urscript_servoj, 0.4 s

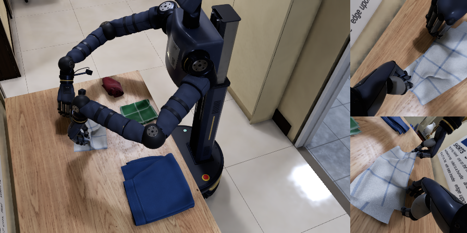R joints 66 23 -73 72 88 -55 -49, 613 -20 831, 16 2 -99, 9 100 3, 38, tips 15 20 124, 21 74 125, 4 73 125, -12 74 121, -28 76 109. L joints 70 38 -72 87 67 -85 37, 563 187 864, -43 7 -90, -89 15 43, 0, tips 14 -44 124, 23 -51 126, 3 -48 126, -12 -47 122, -28 -49 109. Torso joints 654. Base. Camera 552 1165 2046, -25 -62 -74, -95 31 6
servoj([1.1483, 0.4025, -1.2676, 1.2564, 1.5345, -0.9655, -0.8544]) # right
rq_move(153) # right
set_thumb([0.015, 0.020, 0.124]) # right
set_index([0.021, 0.074, 0.125]) # right
set_middle([0.004, 0.073, 0.125]) # right
set_ring([-0.012, 0.074, 0.121]) # right
set_little([-0.028, 0.076, 0.109]) # right
servoj([1.2170, 0.6634, -1.2513, 1.5241, 1.1713, -1.4904, 0.6373]) # left
rq_move(255) # left
set_thumb([0.014, -0.044, 0.124]) # left
set_index([0.023, -0.051, 0.126]) # left
set_middle([0.003, -0.048, 0.126]) # left
set_ring([-0.012, -0.047, 0.122]) # left
set_little([-0.028, -0.049, 0.109]) # left
set_torso([0.654])
set_base([0.000, 0.000, 0.0000])

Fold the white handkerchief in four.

servoj([1.1476, 0.3703, -1.2504, 1.1920, 1.5909, -1.0110, -0.9838]) # right
rq_move(154) # right
set_index([0.021, 0.073, 0.125]) # right
set_middle([0.004, 0.074, 0.125]) # right
set_little([-0.027, 0.076, 0.109]) # right
set_thumb([0.019, -0.075, 0.107]) # left
set_index([0.019, -0.030, 0.116]) # left
set_middle([0.005, -0.038, 0.120]) # left
set_little([-0.028, -0.050, 0.109]) # left
set_base([0.000, 0.000, 0.0002])
